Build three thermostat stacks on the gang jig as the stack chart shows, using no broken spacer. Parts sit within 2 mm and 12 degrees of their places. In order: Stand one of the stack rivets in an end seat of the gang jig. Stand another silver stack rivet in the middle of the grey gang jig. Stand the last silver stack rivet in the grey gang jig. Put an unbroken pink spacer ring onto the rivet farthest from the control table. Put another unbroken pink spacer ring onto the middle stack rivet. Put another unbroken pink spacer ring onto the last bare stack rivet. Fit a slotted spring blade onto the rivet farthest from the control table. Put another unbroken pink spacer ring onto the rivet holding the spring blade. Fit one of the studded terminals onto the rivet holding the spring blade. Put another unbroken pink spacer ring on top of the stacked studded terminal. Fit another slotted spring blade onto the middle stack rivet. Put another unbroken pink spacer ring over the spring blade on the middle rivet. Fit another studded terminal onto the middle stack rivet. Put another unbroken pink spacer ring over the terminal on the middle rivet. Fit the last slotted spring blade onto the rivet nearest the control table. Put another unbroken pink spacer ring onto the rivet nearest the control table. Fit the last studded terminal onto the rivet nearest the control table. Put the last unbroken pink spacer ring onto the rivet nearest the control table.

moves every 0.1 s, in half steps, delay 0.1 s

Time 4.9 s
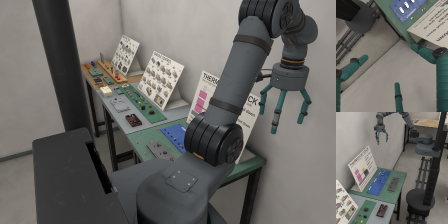C529 R590607430500600500453500588128e550516390

hold
B500502500
B500508500
B500517500
B500526500
B500534500
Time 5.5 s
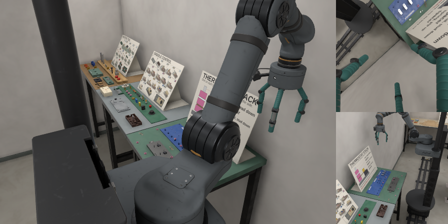C529 R589607433499600501453499588128e549516393

B500541500
B500548499
B500554499
B500559500
B499563500
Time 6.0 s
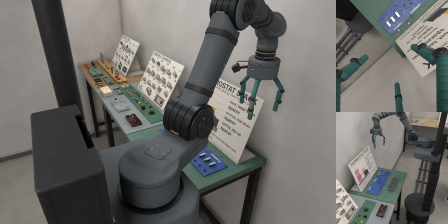C529 R577607455500600500453499588128e538516413

B499567499
B500570499
B500571500
B500572500
B500571499
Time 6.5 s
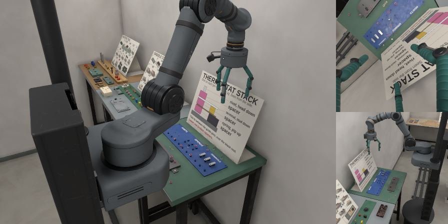C529 R559607488500600500453500588128e521516444

B499569499
B499567500
B500563500
B500559500
B500553499
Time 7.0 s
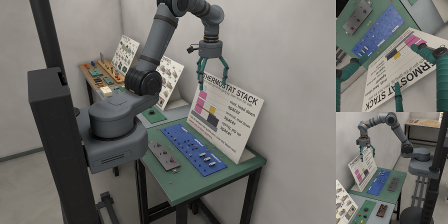C529 R542607519500600500454500589128e503516477

B500548499
B499541500
B499533500
B500525500
B500517500
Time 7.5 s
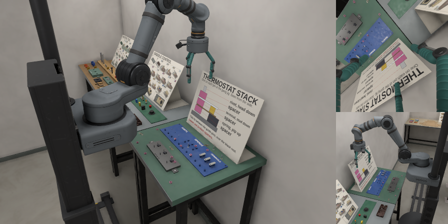C529 R531607539500600500454500589128e492516498

B500509500
B500502504
B500500514
B500500528
B500500541
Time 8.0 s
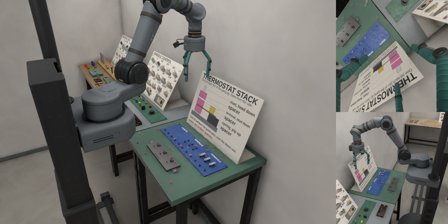C529 R528607544500600500451499587128e489516503

B500500553
B500500563
B500500569
B500500573
B500500576
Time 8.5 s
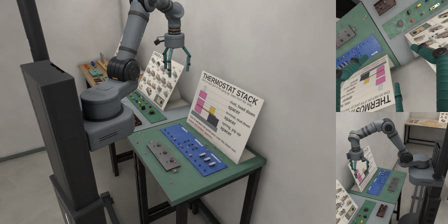C529 R502607564500600500433500575128e475516514

B500500574
B500500570
B500500563
B500500553
B500500542
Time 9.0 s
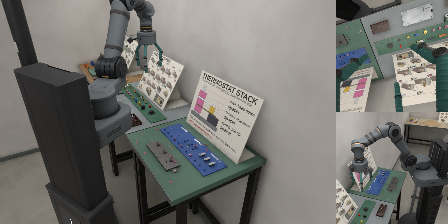C529 R467607579500600500417500555128e453516524

B500500529
B500500515
hold
hold
hold
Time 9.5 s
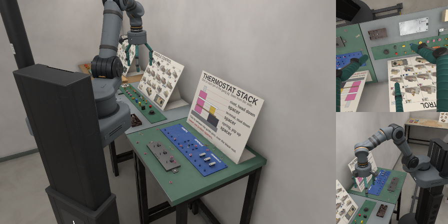C529 R457607581500600500413500549128e444516526

hold
hold
R502500499500502500500
R510498497500508500500
R523498493500516500500
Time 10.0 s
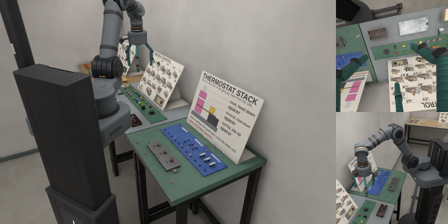C529 R457607581500600500413500549128e445516526

R537496489500528500500
R551494482500540500500
R566490475500550500500e519498489
R576488465500562500500e520498486
R581488456500570500500e524498481
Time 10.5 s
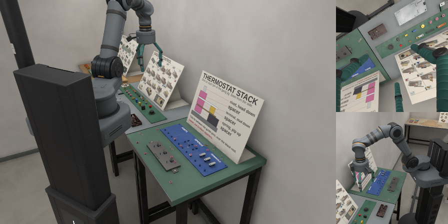C529 R470605577499600500436499577128e449516524

R589488445499578498500e528498475
R596486433499586498500e529496473
R596484422499592498500e529496468
R590484412499594498500e527496465
R587484400499598498500e524498462
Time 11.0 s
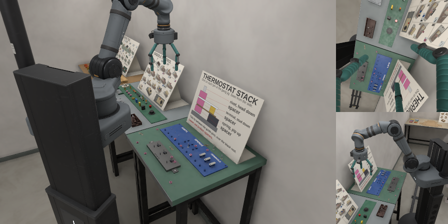C529 R495602560500600501509499600128e456515517

R579482393497600499500e520496459
R569484386497600499500e517496458
R560484382499600498500e512496456
R549484381499596498500e506496457
R536484382497592499500e503498461
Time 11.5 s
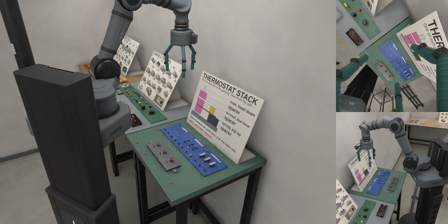C529 R514597530500600501586500551128e462514505

R527486387497588499500e504498462
R517488394498582501500e500498464
R510488402498574501500e498500468
R503490414498564501500
R498492428497554499500
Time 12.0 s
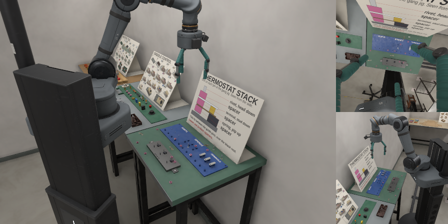C529 R520594504500600501599500484128e462513495

R499492443497542499500
R497494457498532501500
R498498472498520501500
R498500487
R501500497498502501500
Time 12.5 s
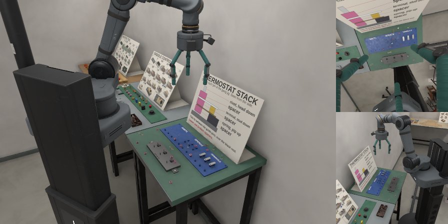C529 R519592490500600501586500449128e461512490

hold
hold
hold
R498502501
R498508501e496512500
R500516500e497522499
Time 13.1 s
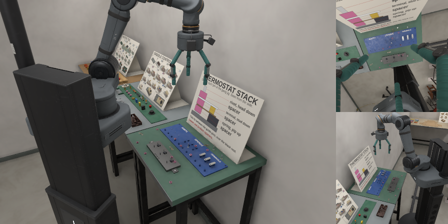C529 R519592489500600500585500448128e461512490

R500524500e497530499
R500532500e498532501
R500542500e498540501
R501548502e498546501
R500554500e500548500
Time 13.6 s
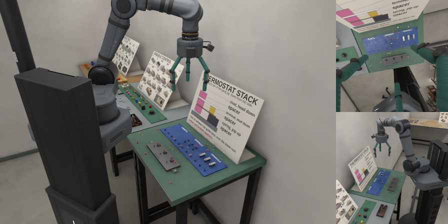C529 R519600489500600500585500448128e461520490

R500554500e500548500
R500550500e500546500
R500544500e497544499
R500536500e496538500
R499536498e498536501
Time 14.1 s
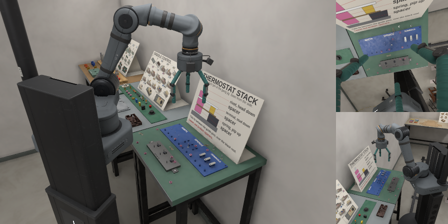C529 R519614489500600500585500448128e461533490

R502542499e498542501
R502546499e500546500
R498546501e497546499
R498538501e500538500
R500536500e498534501
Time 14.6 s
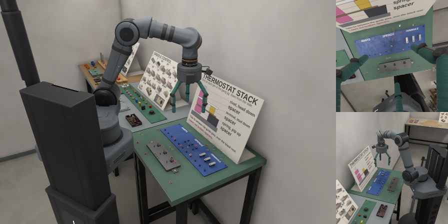C529 R519625489500600500585500448128e461544490

R502542499e498540501
R500546500e497546499
R498538501e497542499
R500530500e498532501
R502536499e500536500
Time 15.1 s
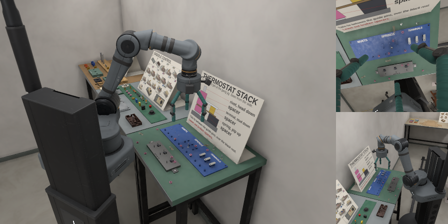C529 R519636489500600500585500448128e461555490

R502538499e500538500
R498540501e498538501
R500542500e498542501
R500544500e500544500
R500542500e497544499
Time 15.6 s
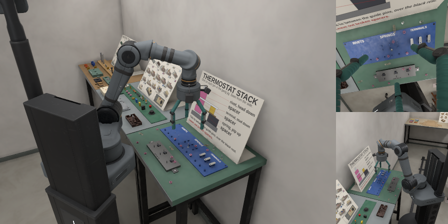C529 R519646489500600500585500448128e461565490

R500538500e500540500
R500538500e500538500
R502540499e498538501
R500540500e497542499
R500536500e497538499
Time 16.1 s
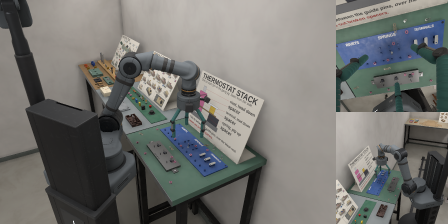C529 R519657489500600500585500448128e461576490

R500530500e498530501
R500522500e498530501
R500514500e498520501
Re500506500
hold
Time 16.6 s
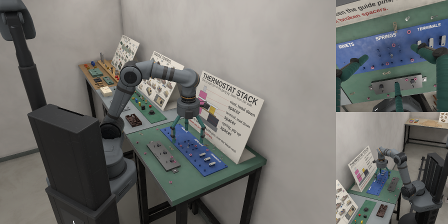C529 R519664489500600500585500448128e461584490

hold
hold
R508502503502502499460
R513504505502502499460
R512504503502502499460
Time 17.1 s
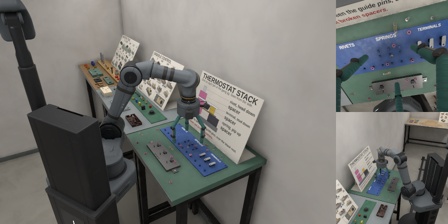C529 R520664490500600501585500447125e461584490

R504502500500500500460
R500500500499500498460
R498500501499500498460
R498500501500500500460
R499500498500500500460
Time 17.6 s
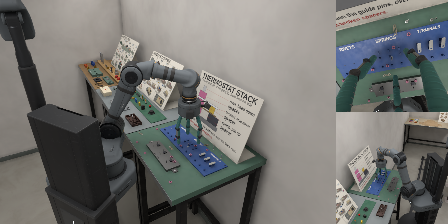C529 R521664490501600500585500447083e462584490

R502500499500500500460
R500500500500500500460
R500500500500500500460
R500500500500500500467
hold
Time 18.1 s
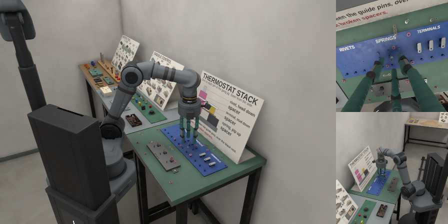C529 R521664490501600500585500447043e462584490

hold
hold
R500516500
R497530499
R498530501
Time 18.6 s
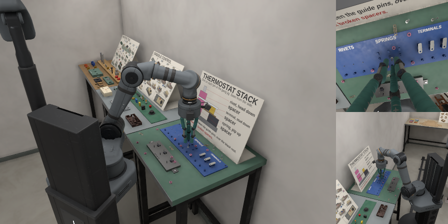C529 R521666490501600500585500447019e462584490

R498520501
R500510500
hold
hold
R500500500500500500481
hold
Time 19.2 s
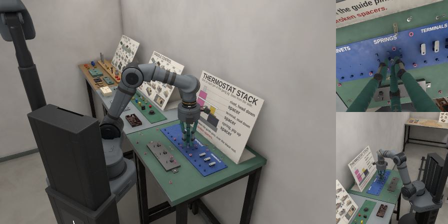C529 R521670490501600501585500447019e463585490

hold
hold
hold
hold
hold
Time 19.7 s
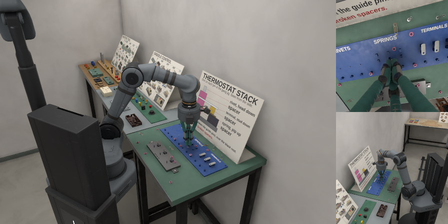C529 R521670490501600501585500447003e463585490

hold
R500498500
R499480498
R495464494
R474462470
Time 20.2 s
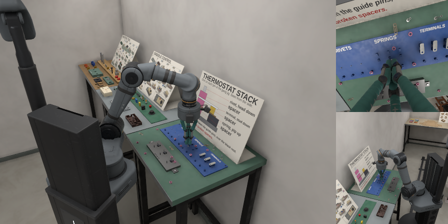C529 R521667490501600500585500447003e462585490

R453470445
R441482429
R437492426
R437500426
R438502428
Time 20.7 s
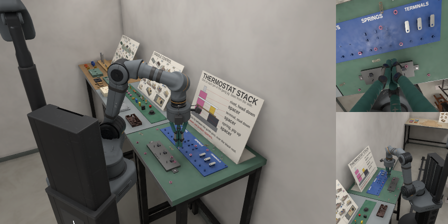C529 R508662474502600501585499447003e451580487

R445504438
R455508449
R471514463
R482516477
R491512491
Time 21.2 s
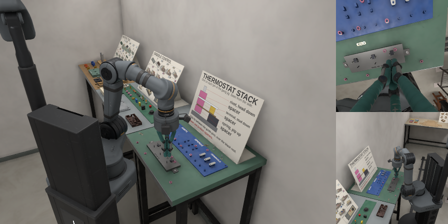C529 R497663461501600501585499447003e444579486

R496504497
hold
hold
R502502499
R504502498
R504502498
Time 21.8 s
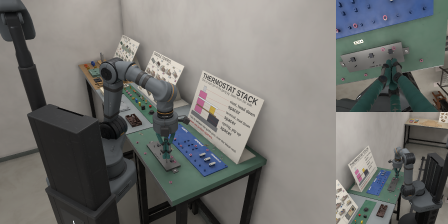C529 R496665459501600500585500447003e444579485

R503504501
R501506502
R500506500
R500506500
R500508500
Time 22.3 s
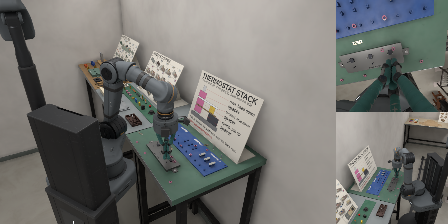C529 R496666459501600500585500447003e444579485

hold
hold
hold
R500504500
R500508500
R500508500
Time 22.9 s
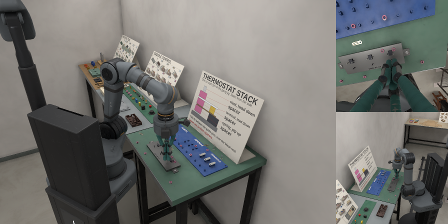C529 R496667459501600500585500447003e445579485

R500506500
hold
hold
hold
R500500500500500500513
hold
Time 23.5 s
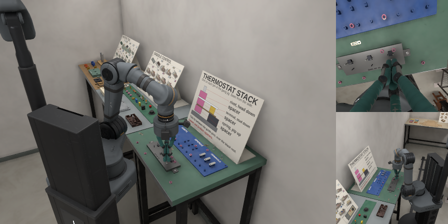C529 R496669459501600500585500447003e445579485

hold
hold
hold
hold
R503494501500498500500
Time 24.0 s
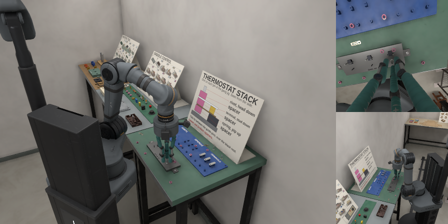C529 R496669459501600500585500447019e445579485

R508480503500492500500
R522474509500478500500
R545482518500458500500
R560494527500442500500
R566500530500434500500
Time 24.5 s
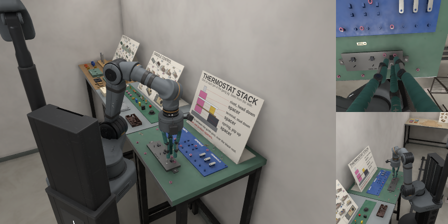C529 R503664462501600500595500467019e448579484

R567500532500432500500
R569500531502432499500
R569500531502432499500
R569500531501432497500
R569500531501432497500
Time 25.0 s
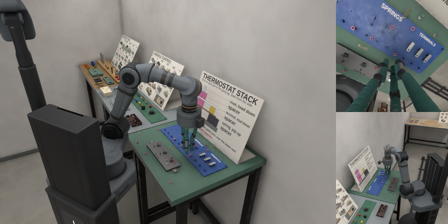C529 R521664471500600500596500530019e463583484

R568500529502432499500e558528501
R569500528502430499500e560528504
R569502531501430497500e558520505
R566502530501434497500
R565504528500436500500
